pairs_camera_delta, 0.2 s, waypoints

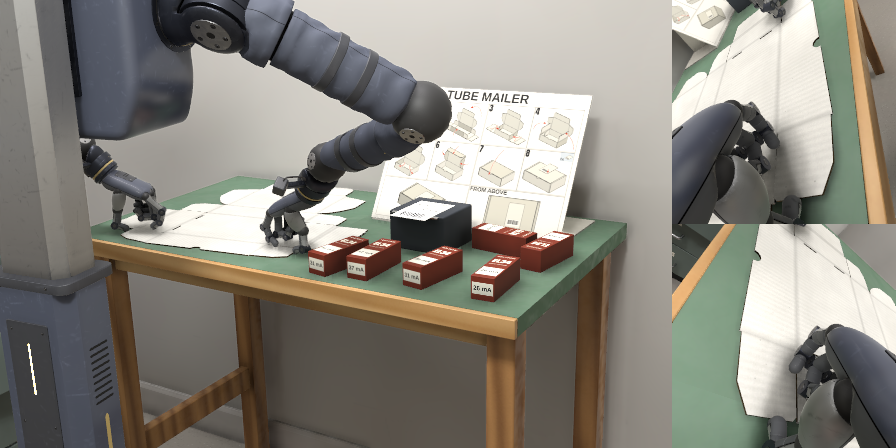R -97 55 1800, 2 95 32, -72 -21 66, 28, tips 16 17 107, 16 76 106, 6 44 74, -10 40 66, -22 39 60. L -408 16 1946, 14 95 28, -98 9 18, 31, tips 15 -14 108, 16 -77 108, 6 -44 75, -10 -40 66, -22 -39 60. Base. Camera 1355, -4 -96 -28

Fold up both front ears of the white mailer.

R: position x=-1 y=+7 z=+1 rotation rx=-0.5 ry=-0.1 rz=+0.6 grip=+1 thumb thumb_x=+0 thumb_y=+1 thumb_z=+0 index index_x=+0 index_y=+1 index_z=+1 middle middle_x=+0 middle_y=+0 middle_z=+1 ring ring_x=+0 ring_y=+0 ring_z=+0 little little_x=+0 little_y=+0 little_z=+0 | L: position x=+9 y=-16 z=-9 rotation rx=-0.4 ry=-0.1 rz=-0.3 grip=-3 thumb thumb_x=+1 thumb_y=-3 thumb_z=-1 index index_x=+0 index_y=+0 index_z=+0 middle middle_x=+0 middle_y=+0 middle_z=+0 ring ring_x=+0 ring_y=+0 ring_z=+0 little little_x=+0 little_y=+0 little_z=+0 | base forward=+0 left=+0 turn_left=+0.0
